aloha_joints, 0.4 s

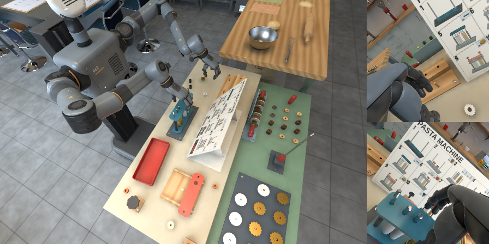R joints 96 46 -89 122 58 -78 102, 517 46 181, -1 0 -100, 100 2 -1, 67, tips 16 5 124, 27 88 125, 6 88 125, -16 89 121. L joints 59 98 -74 124 55 -48 67, 565 340 133, 0 0 -100, -99 -13 0, 37, tips 17 -20 124, 26 -74 124, 6 -74 124, -13 -41 67. Torso joints 609. Base. Camera 799 -430 857, -27 46 -85, 89 44 -5
[1.027, 1.712, -1.289, 2.170, 0.956, -0.846, 1.172, 0.39, 0.017, -0.020, 0.124, 0.026, -0.074, 0.124, 0.006, -0.074, 0.124, -0.013, -0.041, 0.067, 1.674, 0.801, -1.552, 2.130, 1.009, -1.366, 1.775, 0.70, 0.016, 0.005, 0.124, 0.027, 0.088, 0.125, 0.006, 0.088, 0.125, -0.016, 0.089, 0.121, 0.609, 0.000, 0.000, 0.000]

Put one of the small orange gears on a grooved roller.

[1.025, 1.711, -1.290, 2.170, 0.952, -0.843, 1.175, 0.39, 0.017, -0.020, 0.124, 0.026, -0.074, 0.124, 0.006, -0.073, 0.124, -0.013, -0.041, 0.067, 1.718, 0.817, -1.512, 2.124, 1.095, -1.383, 1.737, 0.70, 0.017, 0.005, 0.124, 0.028, 0.088, 0.125, 0.006, 0.088, 0.125, -0.017, 0.088, 0.121, 0.611, 0.000, 0.000, 0.000]
